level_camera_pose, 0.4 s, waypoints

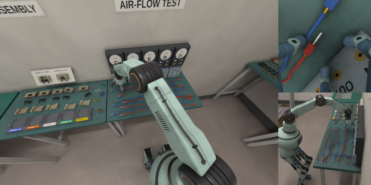R -167 665 564, -7 97 23, -26 -24 94, 73, tips 0 -45 147, 38 22 146, -38 22 147. Base. Head -10 54. Camera 693, 0 81 59, 100 0 0
R458666391493597523474476594073t500500500i500500500m500500500 B500500500 E500500

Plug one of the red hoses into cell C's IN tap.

R459659388487598517464479591048t500514486i488493487m511493486 E499499
